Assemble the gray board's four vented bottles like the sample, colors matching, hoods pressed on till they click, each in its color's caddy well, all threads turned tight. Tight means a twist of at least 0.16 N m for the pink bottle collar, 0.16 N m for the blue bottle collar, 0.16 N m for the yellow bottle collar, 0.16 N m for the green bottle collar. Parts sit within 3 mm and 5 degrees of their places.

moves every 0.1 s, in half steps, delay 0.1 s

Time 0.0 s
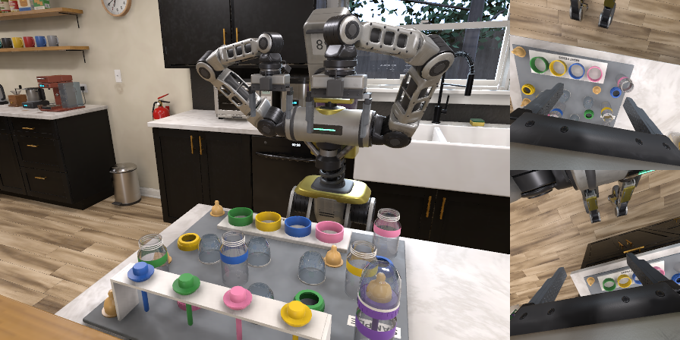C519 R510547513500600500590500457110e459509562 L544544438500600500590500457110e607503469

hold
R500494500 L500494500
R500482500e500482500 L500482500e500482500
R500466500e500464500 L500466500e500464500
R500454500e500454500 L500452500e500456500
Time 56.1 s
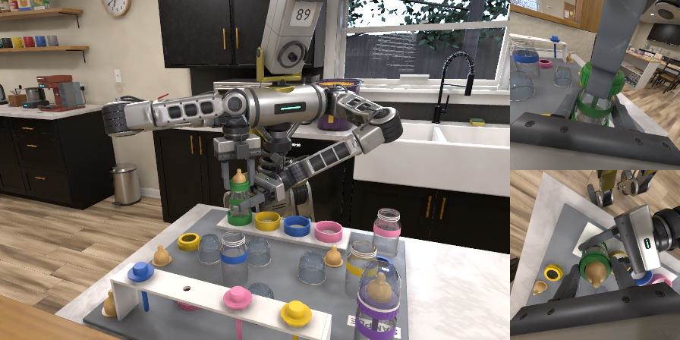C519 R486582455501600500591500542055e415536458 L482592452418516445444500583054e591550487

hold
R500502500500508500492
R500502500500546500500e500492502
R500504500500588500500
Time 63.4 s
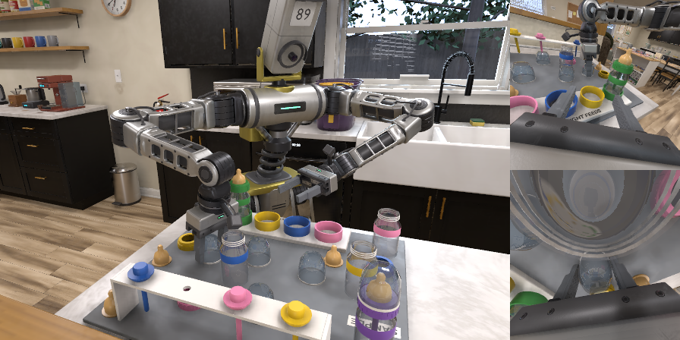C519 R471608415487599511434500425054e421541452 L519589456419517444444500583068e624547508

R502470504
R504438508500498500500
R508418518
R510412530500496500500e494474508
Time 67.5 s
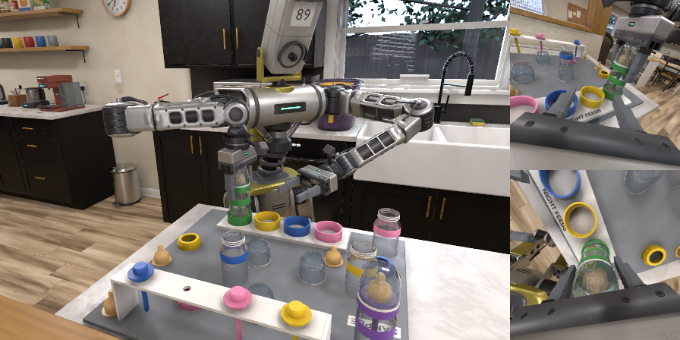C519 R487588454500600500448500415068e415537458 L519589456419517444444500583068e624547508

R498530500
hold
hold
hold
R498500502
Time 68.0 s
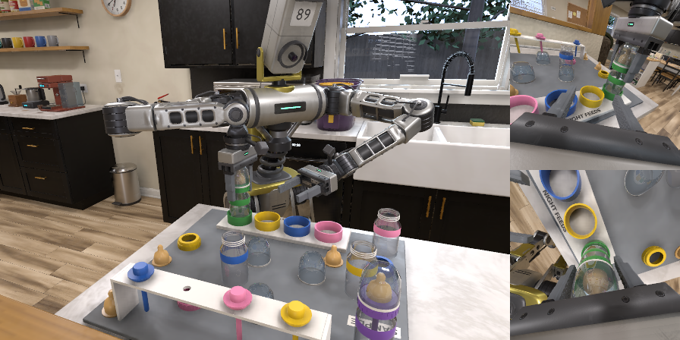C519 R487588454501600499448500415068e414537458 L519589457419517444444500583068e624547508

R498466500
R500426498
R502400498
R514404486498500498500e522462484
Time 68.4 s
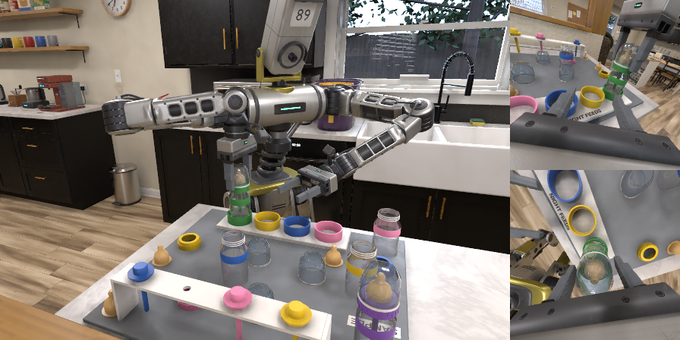C519 R487578454500600500448500415068e415535458 L519589456419517444444500583068e624547508

R528420466498500496504e532462476
R548452444498500496500e542468466
R564480426496500494500
R571500418496500494500
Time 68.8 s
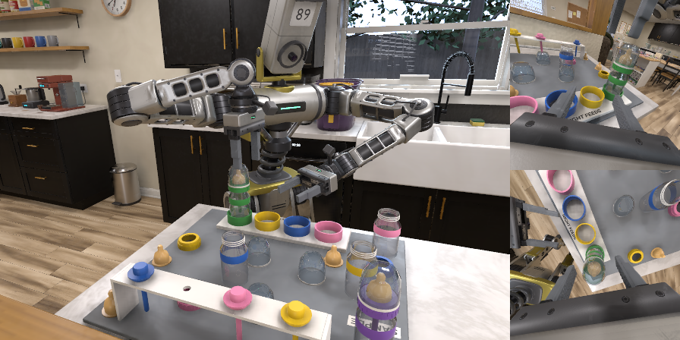C519 R494564445503600499448501415072e422528453 L519589456419517444444500583068e624547508

R573510418494500492500
R573516418494500492500
R571518418494500492500
R571522418494500492500e560498472
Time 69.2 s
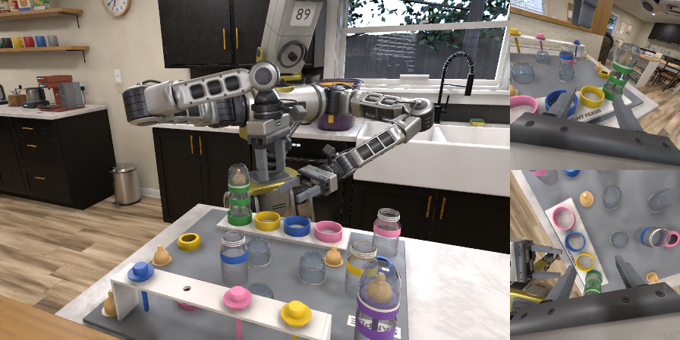C519 R510566428508600496448501415072e434526444 L519589456419517444443500582068e624547508

R571524418494500492500
R571524418494500492500
R571526420494500492500
R571526420494500490500
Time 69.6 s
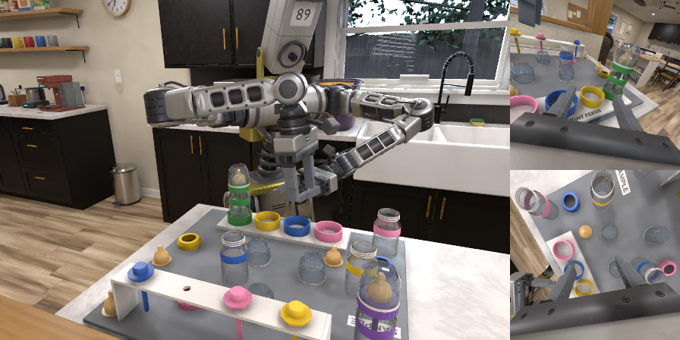C519 R524571411513599493448501415072e448527438 L519589456419517444443500582068e624547508

R571526418494500490500
R571528418494500492500
R569530422494500492500
R562526432494500492500
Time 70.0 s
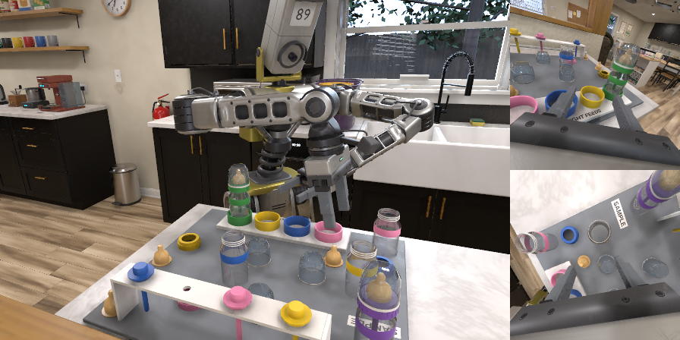C519 R539576394519598490448501415072e464530435 L519589456419517444443500582068e624547508

R548520444494500494500
R528512466
hold
hold
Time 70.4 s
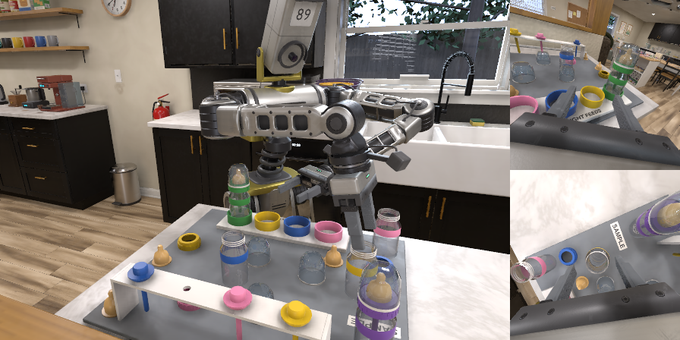C519 R548580384522597487448501415072e478533435 L519589456419517444444500583068e624547508

hold
R500522498
R500544498
R498560498
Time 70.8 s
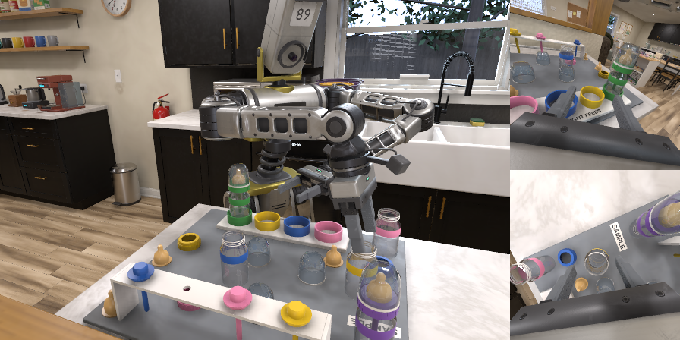C519 R548583384522597487448500415072e478534435 L519589456419517444444500583068e624547508

R498562498498500500500
R498558500
R500544500
R500524498
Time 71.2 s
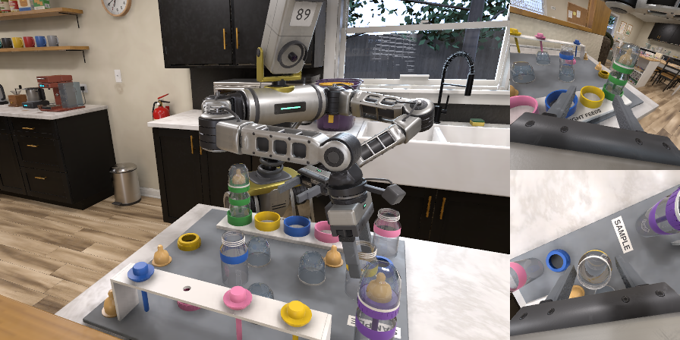C519 R547595384522597486448500415072e477540434 L519589456419517444444500583068e624547508

hold
R500500500
R500498500500500498479
hold
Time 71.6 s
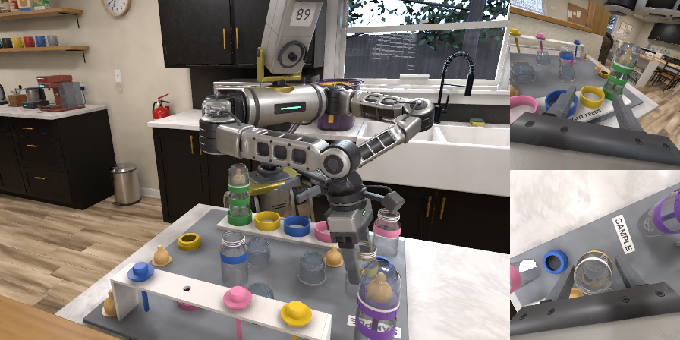C519 R548597384522596486448500415072e477542434 L519589456419517444444500583068e624547508

R500500500500500500500
hold
hold
R500500500500500500494
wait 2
R498470506500494500500
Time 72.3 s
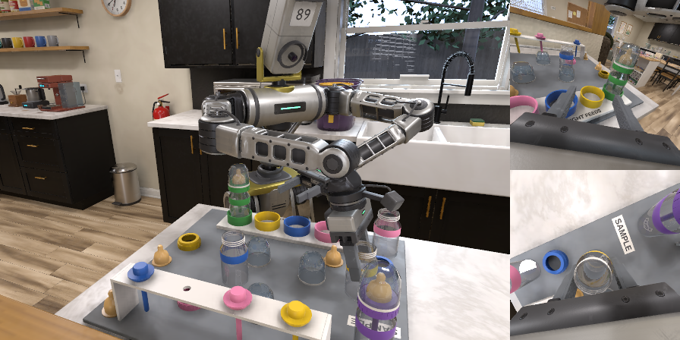C519 R547597383523596486448500415055e477541434 L519589456419517444444500583068e624547508

R492438514500486500500
R476420538500460500500
R462424566500430500500e432466500
R449444582500412500500
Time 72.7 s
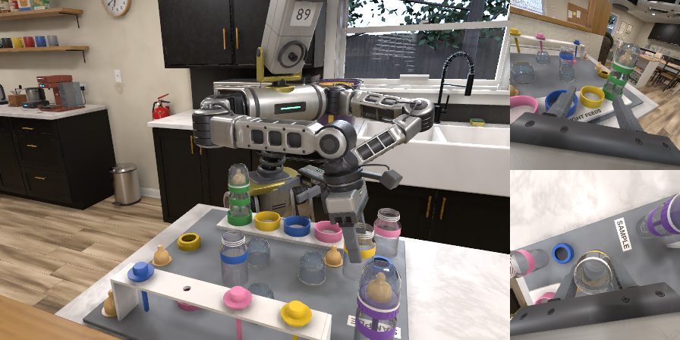C519 R545586387524596489460499408055e472537434 L519589456419517444444500583068e624547508

R443466592502402502500
R441486594502398502500
R439496594502398502500
R437506594502398502500
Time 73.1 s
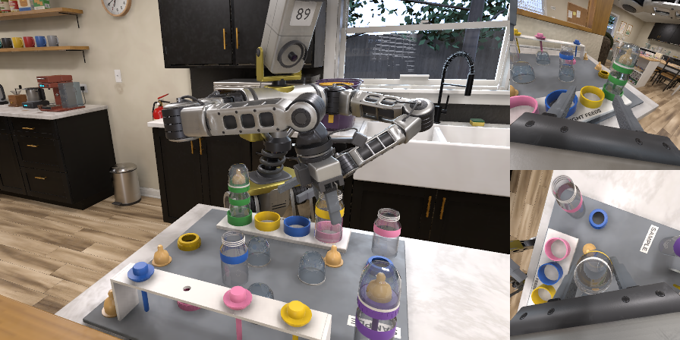C519 R534578406526597506528499404055e456535435 L519589456419517444444500583068e624547508

R437510594500398500500
R437516592500398500500
R435520592502398502500e464508512
R435522590502398504500e468502512
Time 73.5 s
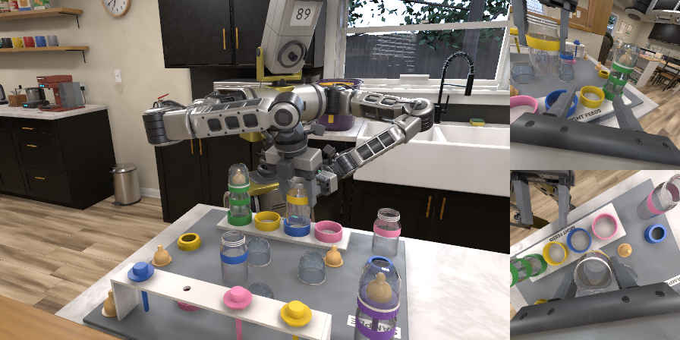C519 R521579425515597521586498448055e446537438 L519589456419517444444500583068e624547508

R437524586500402502500
R446522574502416500500
R458518556502434502500
R476512532502462502500
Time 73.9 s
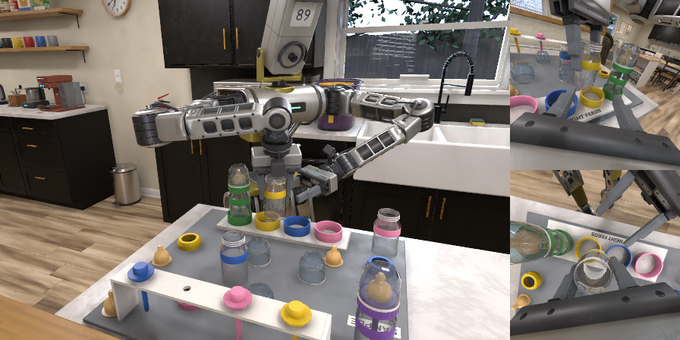C519 R508584443497597524599499515055e439539440 L519589456419517444444500583068e624547508

hold
R500502500500498500500
hold
R500502500
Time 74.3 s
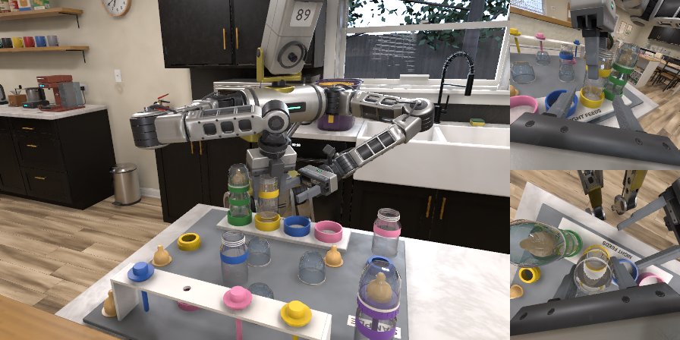C519 R505586447492597524595500532055e438540441 L519589456419517444444500583068e624547508

R498516502
R498532504
R498540504
R500536502500500500511
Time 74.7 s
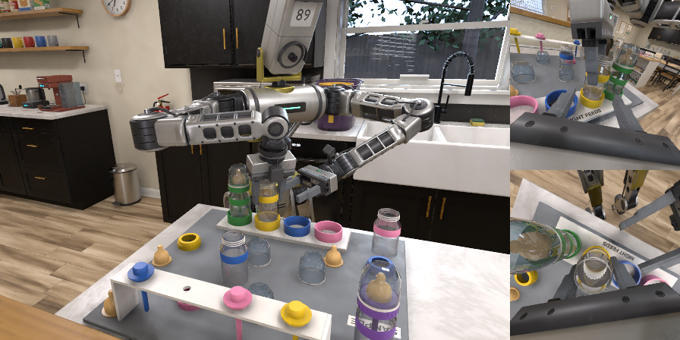C519 R505590447492597524595500532055e437541441 L519589456419517444444500583068e624547508

R500522500
hold
hold
R500500500
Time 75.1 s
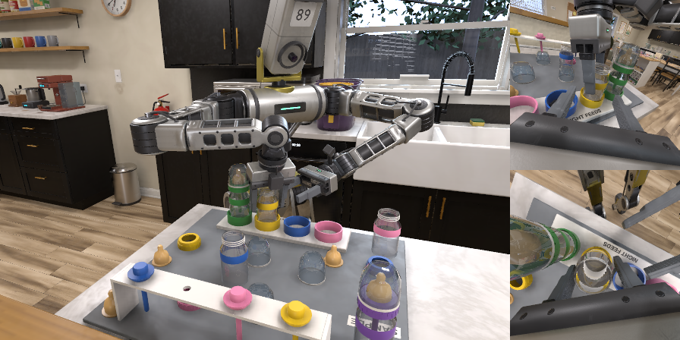C519 R505594448492597524595500532066e437543441 L519589456419517444444500583068e624547508

hold
hold
R500468500
R500436496502502502500
R504412480504516502500
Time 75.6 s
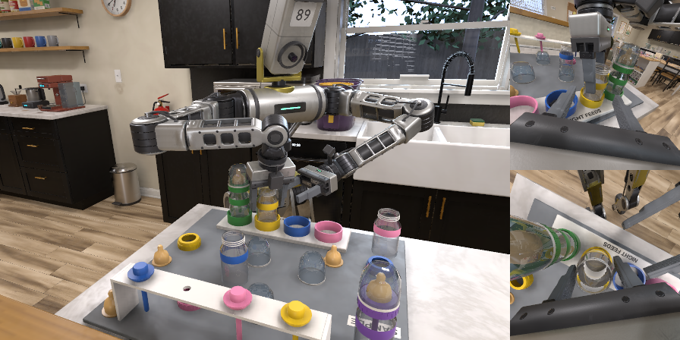C519 R505592448492597524595500532066e437542441 L519589456419517444444500583068e624547508

R508406460506536502475e506462498
R510424430510560500500e508470498
R515452406514578500500e508480498
R519474388516592498500
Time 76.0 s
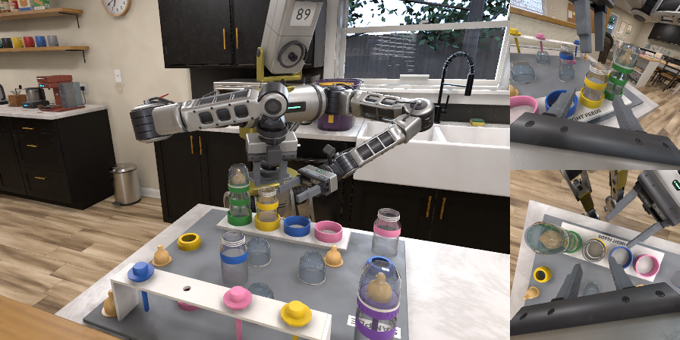C519 R506573439498595530600500507041e439536441 L519589456419517444444500583068e624547508

R523486380516598494500
R523494374516602492500
R523500368514604488500
R523506364510604486500
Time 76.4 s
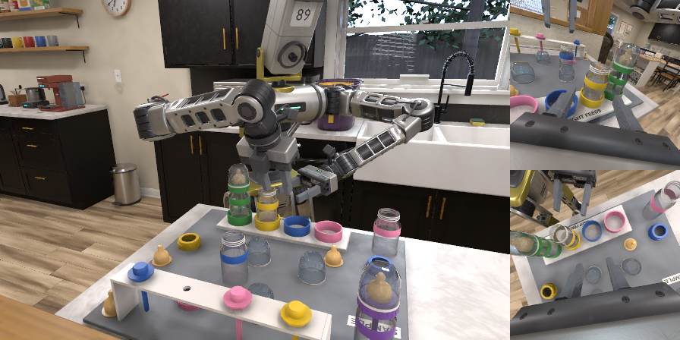C519 R510569414525591534580500440041e442535439 L519589456419517444444500583068e624547508

R521510364506604484500
R519510364504600484500
R517512366502598484500
R517514370498594484500e516502494
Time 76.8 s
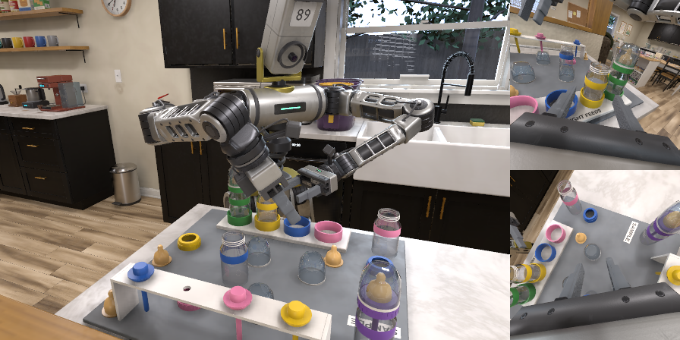C519 R514570385553584510517500402041e445537438 L519589456419517444443500583068e624547508

R513514374494590486500e520500494
R509514378492588486500e526498494
R505516386490582488500e534502492
R503512404490570490500
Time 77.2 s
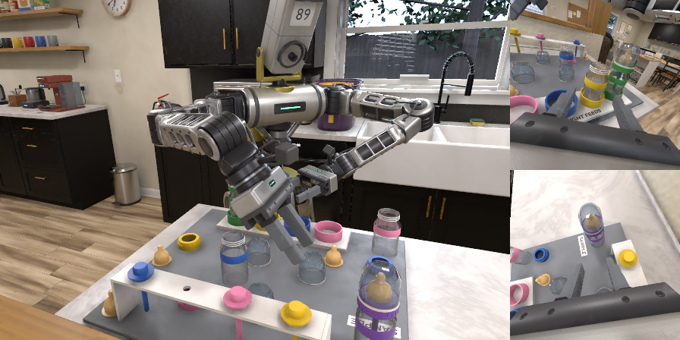C519 R517573359555578471452501412041e450537436 L519589456419517444444500583068e624547508

R502510428492554494500
R502508458494530498500
hold
R500502498498502500500
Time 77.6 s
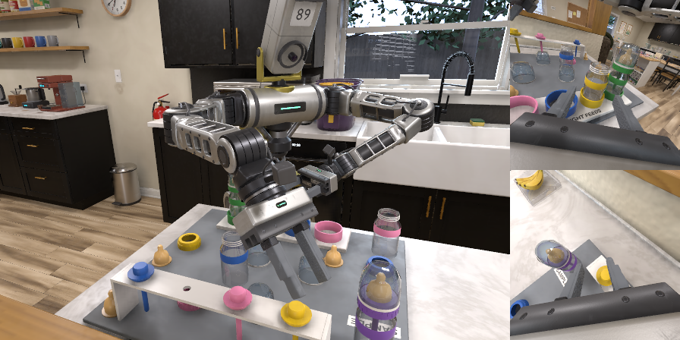C519 R517575343543573448422500437041e458537435 L519589456419517444444500583068e624547508

hold
hold
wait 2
R500502500
R500504500
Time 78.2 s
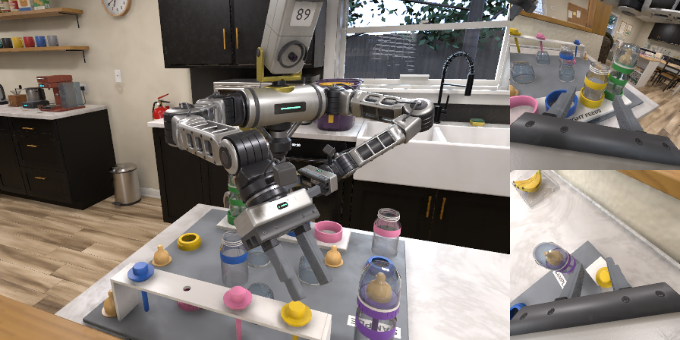C519 R517575343543573446422500438041e458537435 L519589456419517444444500583068e624547508

hold
hold
hold
R484512504
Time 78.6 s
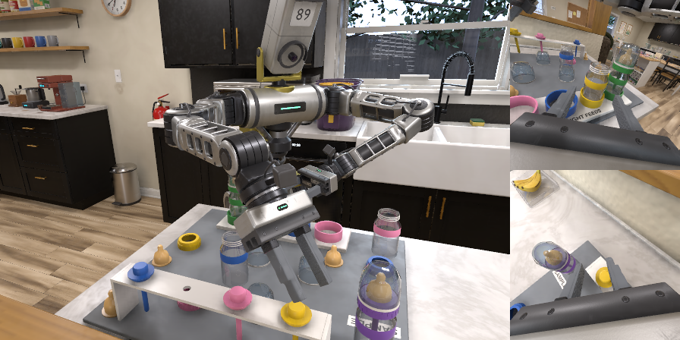C519 R517575343543573446422500438041e458537435 L519589456419517444444500583068e624547508

R470526508
R472536506
R486538502
R496526502
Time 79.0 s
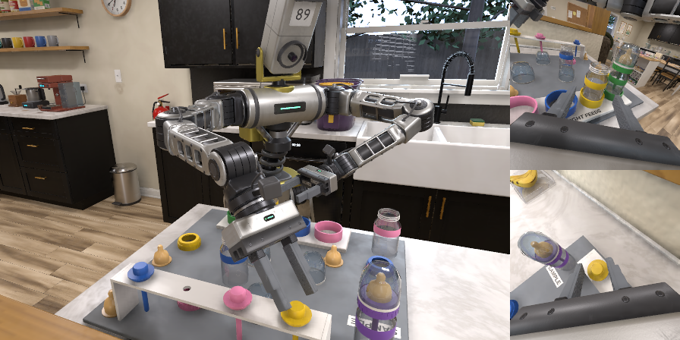C519 R512581344542573446422500438041e453539436 L519589456419517444444500583068e624547508

hold
hold
R500500500500500500479
hold
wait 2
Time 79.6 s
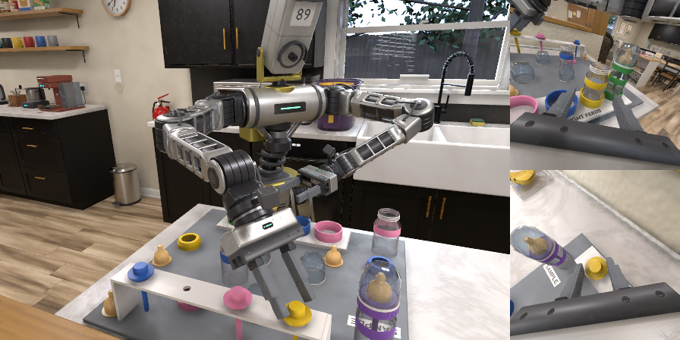C519 R512583344543573446422500438041e453541436 L519589456419517444444500583068e624547508

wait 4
R500500500500500500495
hold
hold
R500470500
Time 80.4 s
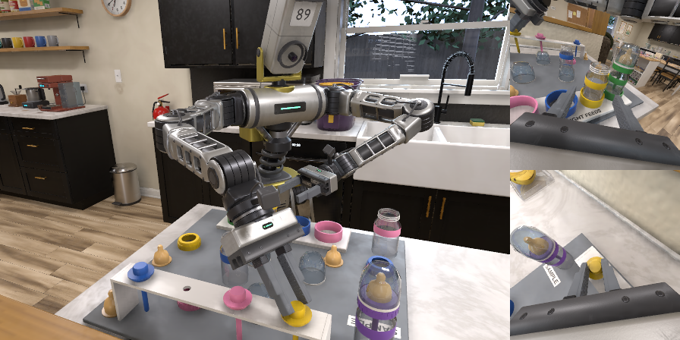C519 R512583344543573446422500438024e453541436 L519589456419517444444500583068e624547508

R500438500
R500406500
R500394508500496500500
R502406544500476500500
